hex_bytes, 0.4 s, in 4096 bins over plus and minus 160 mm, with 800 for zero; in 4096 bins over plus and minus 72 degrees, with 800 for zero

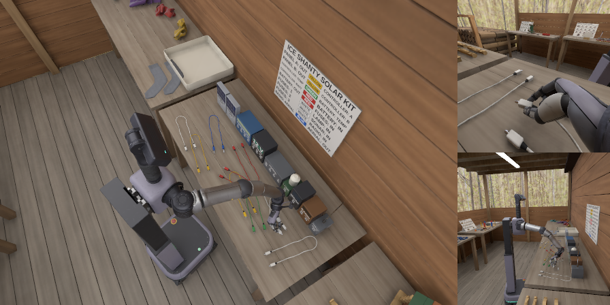R 289 1497 409, 43 72 -54, -79 1 -62, 0, tips 10 30 104, 14 50 105, 5 36 56, -9 34 51. Base. Camera 2340, 1 86 52, 100 -1 0

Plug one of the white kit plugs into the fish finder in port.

BD27C43F680A8317ECFFF80F8077F78008008008018017E980080D7E3800800800
